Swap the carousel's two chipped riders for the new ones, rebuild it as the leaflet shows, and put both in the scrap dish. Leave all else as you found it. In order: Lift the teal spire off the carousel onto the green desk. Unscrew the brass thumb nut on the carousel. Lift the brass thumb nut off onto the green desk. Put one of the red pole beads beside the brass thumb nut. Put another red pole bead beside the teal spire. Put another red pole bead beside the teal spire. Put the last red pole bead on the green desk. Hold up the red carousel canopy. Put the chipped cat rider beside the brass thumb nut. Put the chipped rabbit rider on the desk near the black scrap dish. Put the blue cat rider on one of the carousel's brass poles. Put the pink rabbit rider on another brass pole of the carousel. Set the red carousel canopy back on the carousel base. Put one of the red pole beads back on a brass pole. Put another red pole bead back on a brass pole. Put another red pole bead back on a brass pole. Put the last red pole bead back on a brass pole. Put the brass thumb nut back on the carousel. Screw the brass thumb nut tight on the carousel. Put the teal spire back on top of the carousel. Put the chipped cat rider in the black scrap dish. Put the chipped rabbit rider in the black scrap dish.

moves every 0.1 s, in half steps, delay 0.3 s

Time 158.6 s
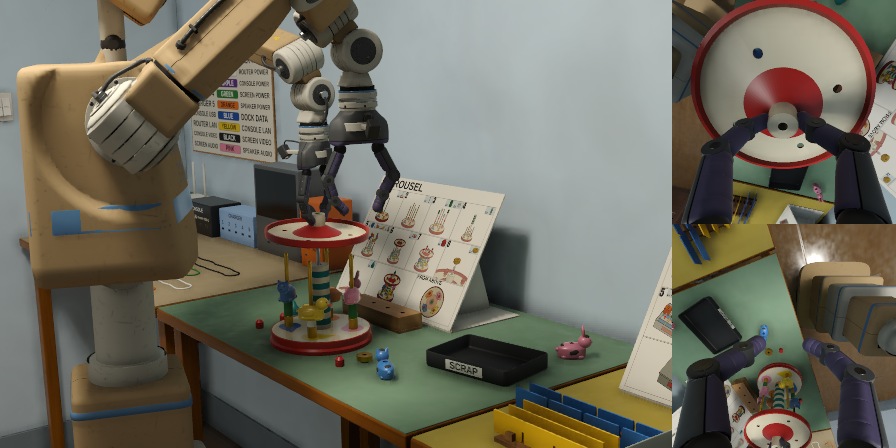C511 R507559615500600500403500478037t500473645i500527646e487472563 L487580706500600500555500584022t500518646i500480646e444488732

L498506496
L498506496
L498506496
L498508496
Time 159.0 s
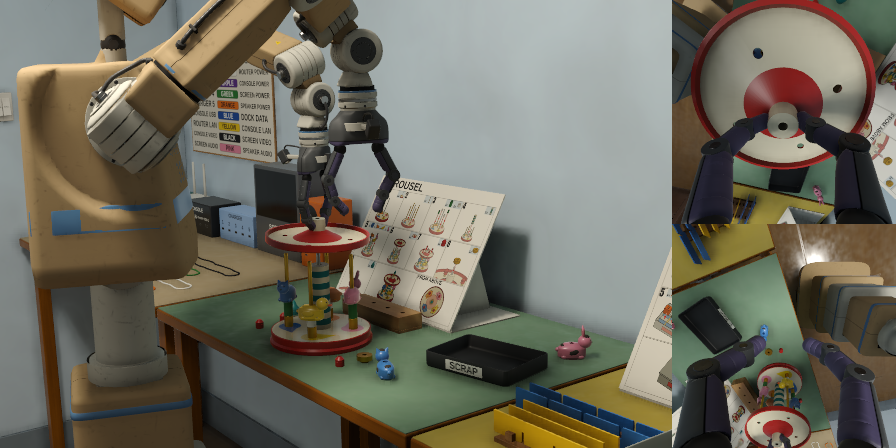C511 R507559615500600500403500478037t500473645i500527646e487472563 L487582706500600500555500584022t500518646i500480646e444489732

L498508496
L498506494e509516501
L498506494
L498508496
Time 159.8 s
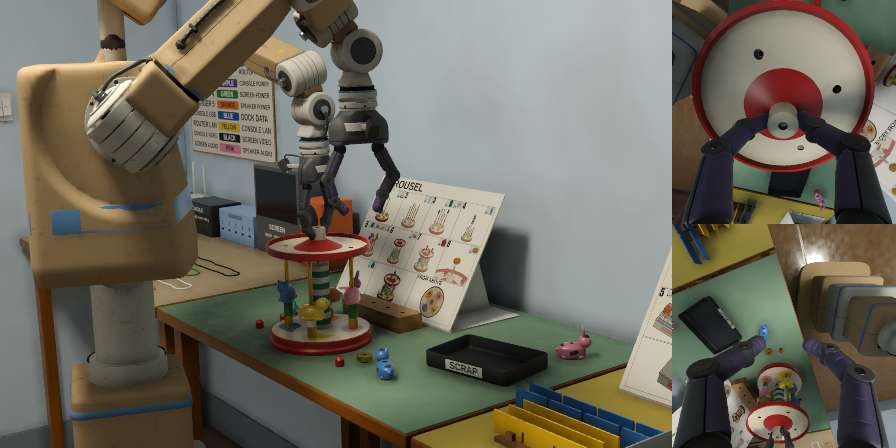C511 R507559615500600500403500478037t500473645i500527646e487472563 L487586706500600500555500584022t500518646i500480646e446493733

hold
hold
L500492494
L500488494
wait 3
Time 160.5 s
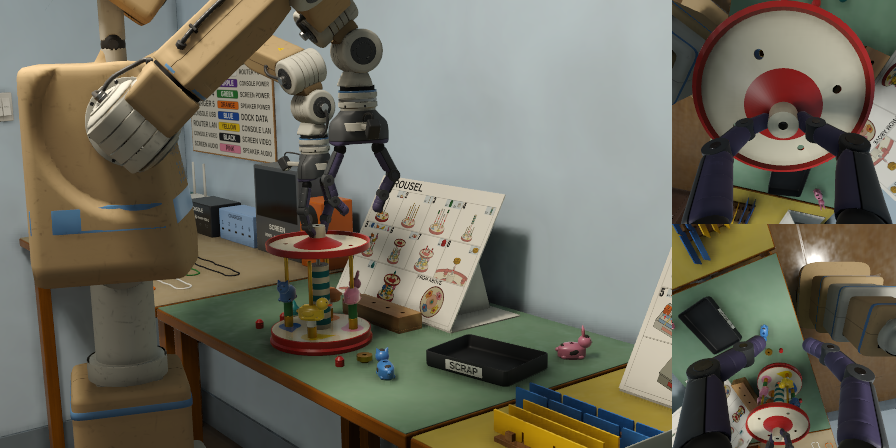C511 R507559615500600500403500478037t500473645i500527646e487472563 L487585706500600500555500584022t500519646i500480646e445492733

hold
L500494496500496500500
L500496496502494499500
L500496494502494499500
L500498494500496500500
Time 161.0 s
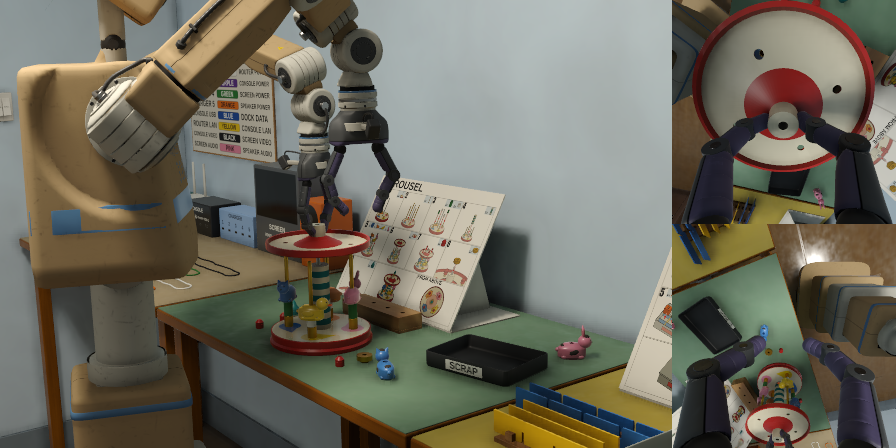C511 R507559615500600500403500478037t500473645i500527646e487472563 L487585706500600500554500584022t500519646i500480646e445492733

L500502496
L500504496
L500506494
L500506494
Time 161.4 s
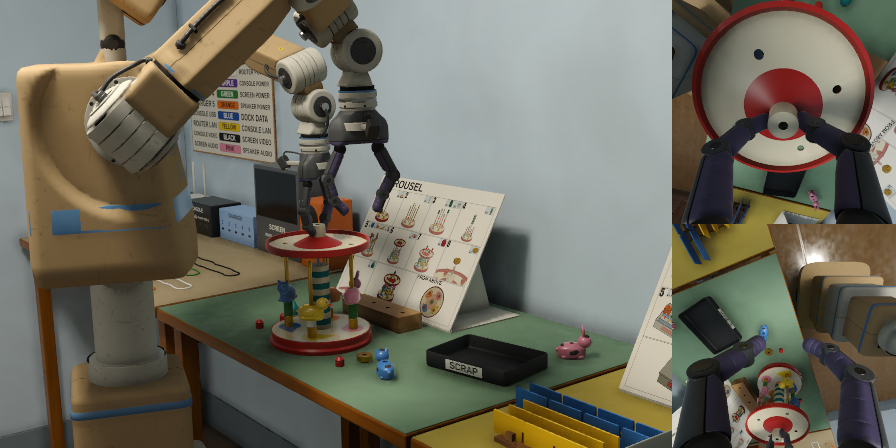C511 R506559615500600500403500478037t500473645i500527646e487472563 L487585706500600500551500586022t500519646i500480646e446492732

L500506496
L498494496
hold
hold
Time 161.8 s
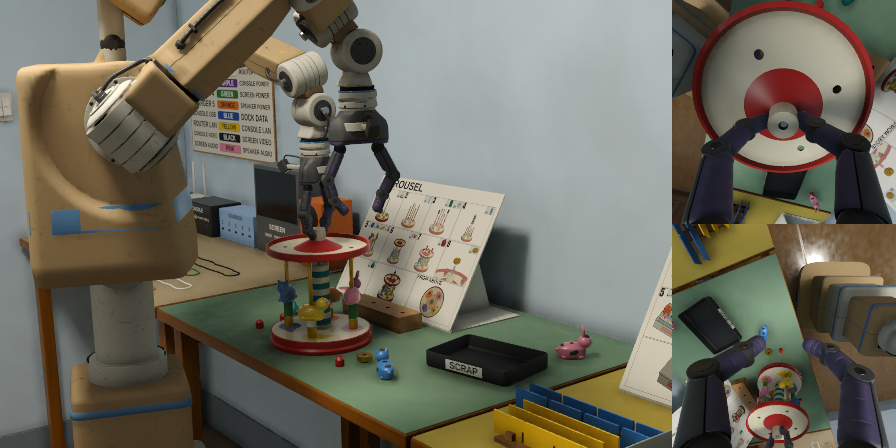C511 R506559615500600500403500478037t500473645i500527646e487472563 L487587706500600500551500586022t500519646i500480646e446493732

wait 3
L500490494
L500488494
hold
hold
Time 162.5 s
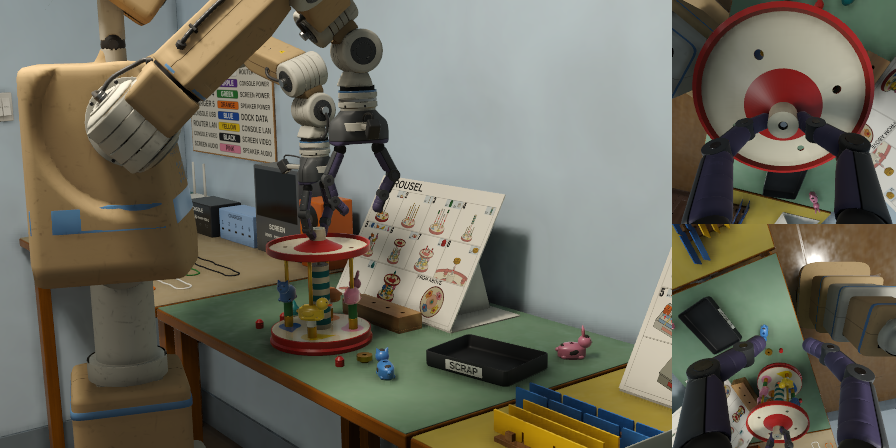C511 R507559615500600500403500478037t500473645i500527646e487472563 L487587706500600500551500586022t500518646i500480646e446493733

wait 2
L500494494500504500500
L500494494500508500500
L500494494499510498500
L500496494499510498500
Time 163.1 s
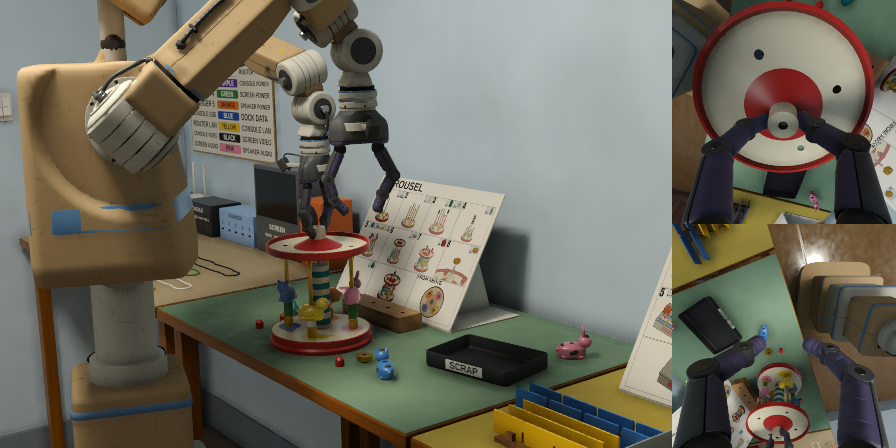C511 R507559615500600500403500478037t500473645i500527646e487472563 L487586706500600500551500586022t500519646i500480646e446493732

L500496494500508500500
L500498494500506500500
L500502494
L500504494
